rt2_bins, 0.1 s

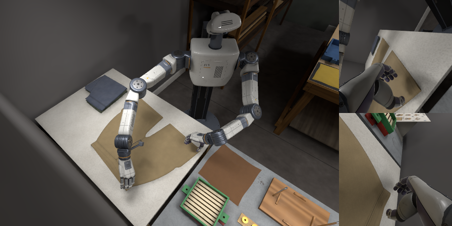R 767 -486 63, 25 -36 -90, 83 56 1, 55, tips 15 12 125, 21 82 125, 4 83 125, -12 83 121, -28 85 109. L 551 -116 57, 22 -26 -94, 77 64 0, 56, tips 15 -11 124, 21 -82 125, 4 -82 125, -12 -83 121, -27 -85 109. Base. Camera 1073 -224 1061, -61 -4 -80, -4 100 -2

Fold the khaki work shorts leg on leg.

0 128 128 124 129 127 128 107 128 128 128 128 128 128 128 128 128 128 128 128 128 128 128 127 128 124 128 129 128 106 128 128 128 128 128 128 128 128 128 128 128 128 128 128 128 128 128 128
